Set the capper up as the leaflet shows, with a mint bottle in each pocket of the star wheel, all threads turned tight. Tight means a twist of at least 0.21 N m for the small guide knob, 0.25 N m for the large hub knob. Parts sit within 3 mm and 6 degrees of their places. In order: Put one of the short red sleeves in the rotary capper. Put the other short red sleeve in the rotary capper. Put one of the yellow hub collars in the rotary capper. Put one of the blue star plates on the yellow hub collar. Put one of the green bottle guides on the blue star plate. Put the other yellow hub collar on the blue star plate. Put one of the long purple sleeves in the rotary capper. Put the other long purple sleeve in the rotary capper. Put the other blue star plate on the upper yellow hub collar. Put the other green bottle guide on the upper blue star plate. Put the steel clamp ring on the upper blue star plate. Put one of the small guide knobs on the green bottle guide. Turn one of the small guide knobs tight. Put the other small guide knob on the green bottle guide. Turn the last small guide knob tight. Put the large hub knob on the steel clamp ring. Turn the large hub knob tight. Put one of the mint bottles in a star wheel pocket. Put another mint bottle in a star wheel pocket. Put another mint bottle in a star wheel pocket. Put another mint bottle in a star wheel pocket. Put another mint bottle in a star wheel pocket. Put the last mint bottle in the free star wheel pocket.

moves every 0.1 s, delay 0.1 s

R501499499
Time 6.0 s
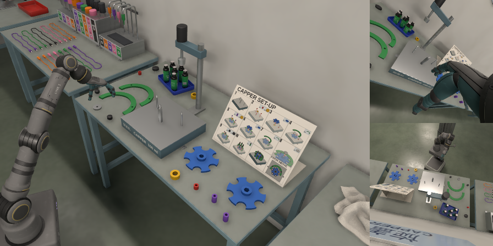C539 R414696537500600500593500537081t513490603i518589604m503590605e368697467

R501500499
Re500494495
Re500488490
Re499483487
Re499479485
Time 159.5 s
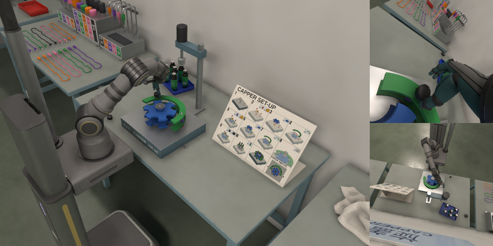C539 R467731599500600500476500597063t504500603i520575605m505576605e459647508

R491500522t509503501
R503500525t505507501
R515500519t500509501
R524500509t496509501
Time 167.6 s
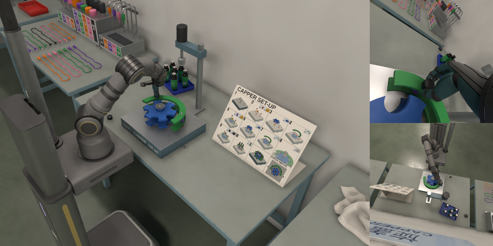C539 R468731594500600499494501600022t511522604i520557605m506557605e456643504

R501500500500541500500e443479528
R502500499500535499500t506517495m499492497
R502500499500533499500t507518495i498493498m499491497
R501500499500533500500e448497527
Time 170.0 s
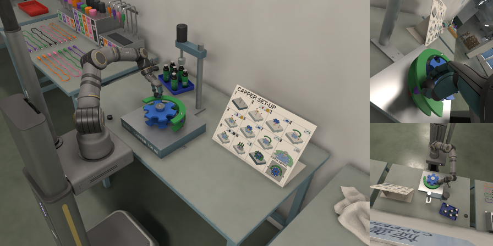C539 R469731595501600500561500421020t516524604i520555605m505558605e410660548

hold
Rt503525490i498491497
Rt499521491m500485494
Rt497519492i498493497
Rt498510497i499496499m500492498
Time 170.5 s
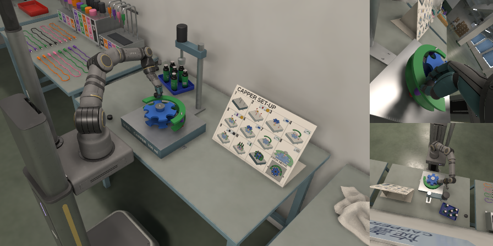C539 R469731595500600500549500413015t520527603i520552604m506557605e415665550

Rt500501500i500500501m499500500
Rt500499500i500501500m499501500
Ri500501500m499501500
Rt499499499i499501499m500502499
Rt499499500i499502500m500503500
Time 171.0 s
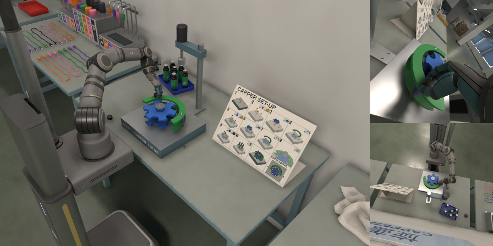C539 R469731594500600500549500413020t521524604i521555605m505559605e414664550

R499500498500500500500t495493501i499506500m500505500
Rt492491501i499507500
R500500499t490490500i499507500m500501500
Rt494496500i500503500
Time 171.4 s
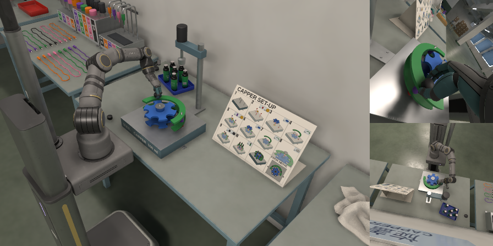C539 R468731594500600500549500413032t518518604i520561605m505564605e414664550

R501500500500489500500
R502499500500471500500t500501500i500499500
R501499500500454500500
R501498499500444500500
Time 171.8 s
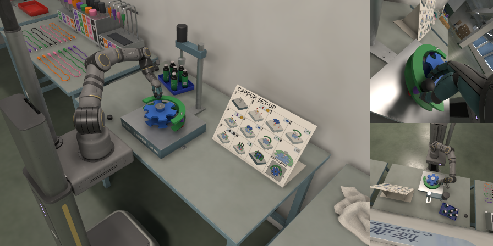C539 R468731594500600500557500418037t513514604i520564605m505563605e412662549

R500499499500441500500
R500499499500440500500
R500499499500440500500
R500499500500440500500
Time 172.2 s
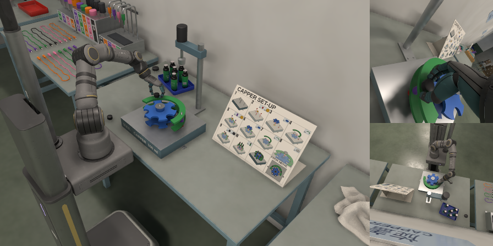C539 R468731594500600500595500469036t513514604i520563605m505563605e405649540

R500499500500450500500
R500499500500468500500
hold
hold
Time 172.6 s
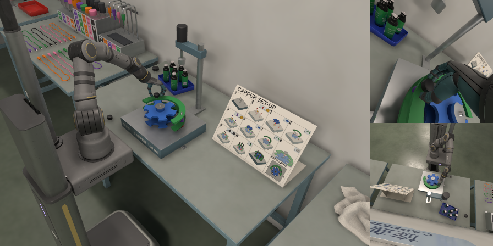C539 R468731594500600499596500527036t513514604i520563605m505563605e407640531

Rt500505500i500496500m500496500
Rt500510500
Rt500504500i500496500m500496500
Rt500503500i500496500m500496500
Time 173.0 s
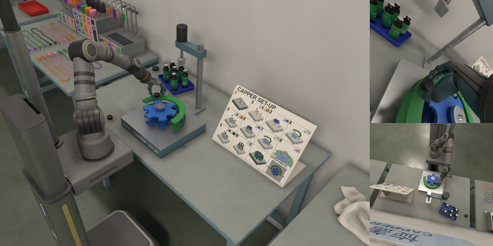C539 R468730594501600500595500531029t513519604i520561605m505560605e408639530

Rt500498500i500496500m500496500
Ri500496500m500501500
Rt501510498i500497499m500497499
Rt502521494i499492497m500491496
Rt502521493i499491497
Rt501518495
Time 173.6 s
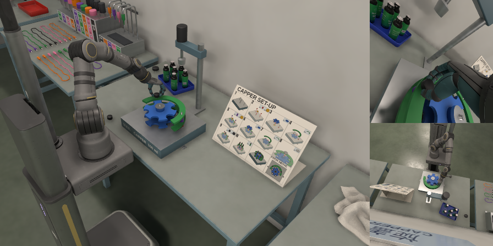C539 R468730594501600500595500530024t513521604i520557605m505558605e408639530

Rt501519494i498490497m500491497
Rm500490497
Rt502520494
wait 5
R502499499
hold
hold
R502499499500522501500t502524492i499488497m500489496
R502499499500542500500t503527490i499487496m499488495
R501500499500542500500
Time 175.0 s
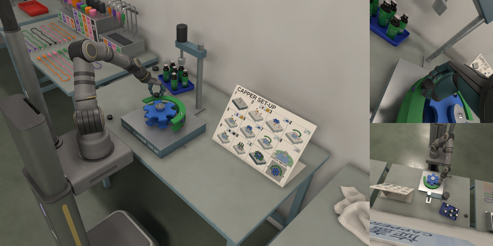C539 R468730594500600500598500521022t512522604i520556605m506556605e407640530

hold
Rt510527490i497490497m500487495
hold
R501499498500502500500
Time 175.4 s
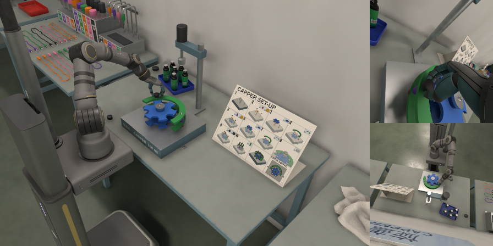C539 R468730595500600500600500492021t506522604i521555604m506557605e405645536

Rt513526491
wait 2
R501499498500524500500t514525491m498487495
R501499498500543500500i498490497
R501500498500543500500t515524491
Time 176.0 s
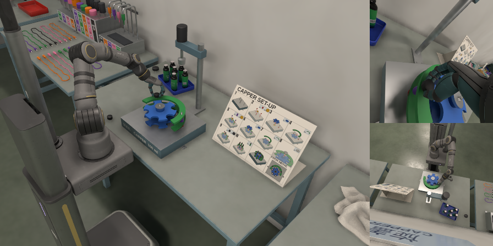C539 R468730594500600500599500487022t507522604i521555605m506557605e405646537

Rm499488495
hold
hold
hold
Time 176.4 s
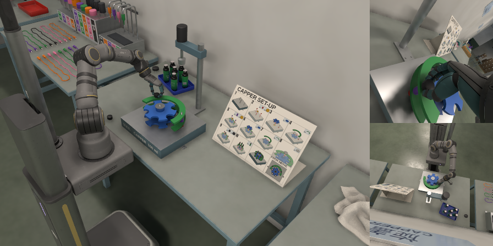C539 R468730595500600500588500453021t510522604i521554604m505557605e406653543

Rt510518494i498494498m500491496
Rt500506499i499498500m500497499
Rt494499500i500501500m500501500
Rt495498500i500502500m500501500
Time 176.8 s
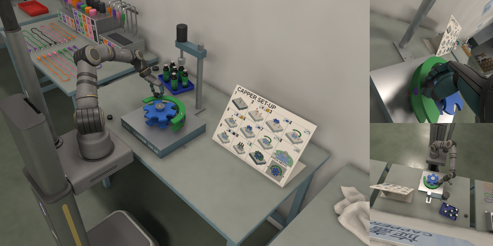C539 R468730595500600500588500453021t515522604i521554604m505558605e406653543

Rt496498500i500503500m500502500
Rt497498499i500503500m500502500
Rt498495499i500506500m500506500
Rt500494499i499507500
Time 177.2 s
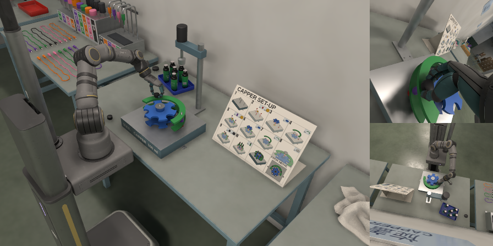C539 R468730594500600500588500452028t511518604i521557605m505560605e406653543

Rt502496500m500503500
Rt502499501
R500498500
R500489500500498500500m500501500
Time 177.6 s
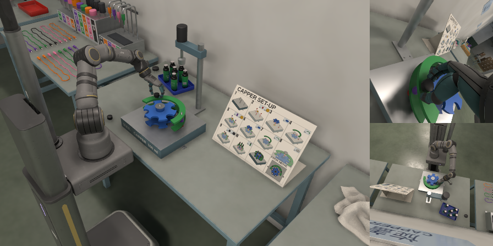C539 R468730594500600500588500452038t511513604i521564605m505564605e406653543

R496480499500494500500t501499500i499501500
R485475498500488500500t501499500
R470477497500482500500i500502500m500501500
R455487497500478500500
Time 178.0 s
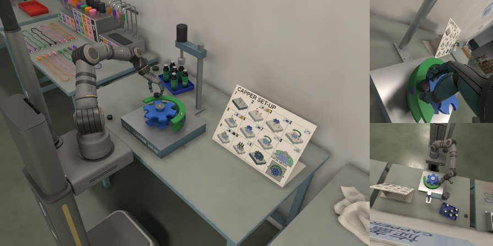C539 R468727594500600500589500455039t512513604i520565605m505565605e405650540

R446497496500477500500
R440508495500477501500
R437515494500477501500
R436520494500477501500
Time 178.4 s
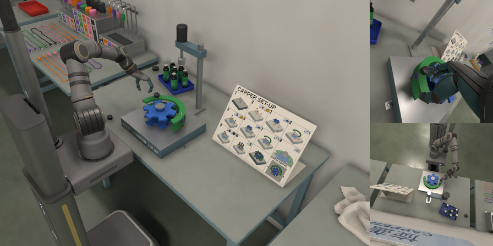C539 R451723593501600500598500480040t513513604i520566605m505566605e398642530

R436523493500478500500t500499500m500501500
R437526493500479500500
R438529492500479500500
R441534492499479500500
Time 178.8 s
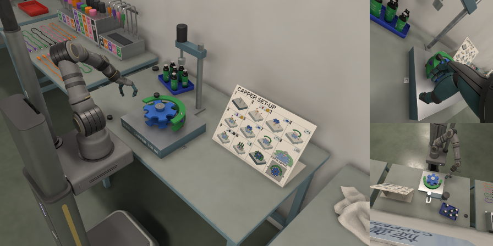C539 R429730591500600500600500506041t513513604i520566605m505566605e391639523

R445539492499479501500
R454545493500481501500
R464548495500483501500
R477544496500488501500
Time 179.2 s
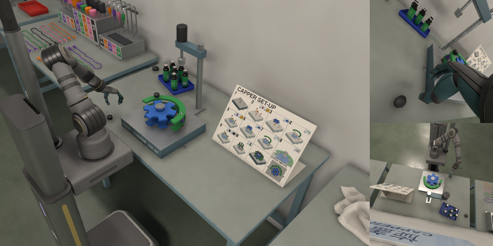C539 R410743588500600500596500529042t513512604i520566605m505567605e383642521

R488536498500492500500
R495522499
hold
R501503500500499501500
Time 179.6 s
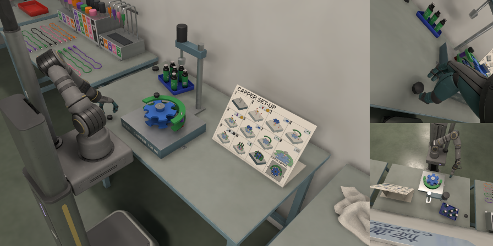C539 R404755587500600500592500540042t513512604i520566605m505567605e376649524

hold
hold
hold
R501504501
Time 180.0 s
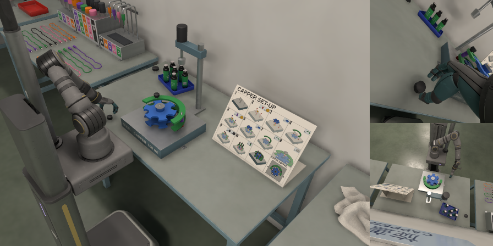C539 R404757587500600500591500541042t513512604i520566605m505567605e376649524

R500510503500501500500t500501500i500499500m500498500
R500517503t500505500
R500519502t500502500i500498500
R501516500t500505500i500496500m500496500
